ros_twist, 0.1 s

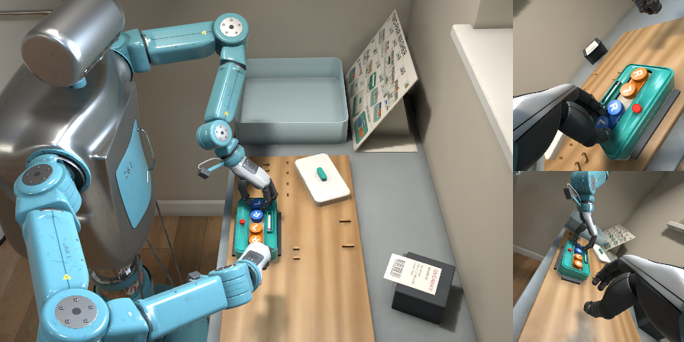R 431 -214 130, 0 25 -97, 41 88 22, 33, tips 15 23 125, 24 71 125, 6 71 125. L 418 47 81, -1 0 -100, -97 25 1, 24, tips 16 -27 124, 24 -65 125, 6 -67 125. Base. Camera 513 -891 1067, -7 73 -68, 100 5 -5

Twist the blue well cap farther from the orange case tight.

right_twist: {linear: {x: 0.000, y: 0.000, z: 0.000}, angular: {x: 0.00, y: 0.00, z: 0.00}}
right_gripper: {position: 0.034}
right_thumb: {thumb_x: 0.000, thumb_y: 0.000, thumb_z: 0.000}
right_index: {index_x: 0.000, index_y: 0.000, index_z: 0.000}
right_middle: {middle_x: 0.000, middle_y: 0.000, middle_z: 0.000}
left_twist: {linear: {x: -0.004, y: 0.003, z: -0.002}, angular: {x: 0.00, y: -0.05, z: -0.89}}
left_gripper: {position: 0.009}
left_thumb: {thumb_x: 0.000, thumb_y: 0.050, thumb_z: 0.015}
left_index: {index_x: 0.005, index_y: -0.028, index_z: 0.004}
left_middle: {middle_x: 0.001, middle_y: -0.029, middle_z: 0.006}
cmd_vel: {linear: {x: 0.000, y: 0.000}, angular: {z: 0.00}}
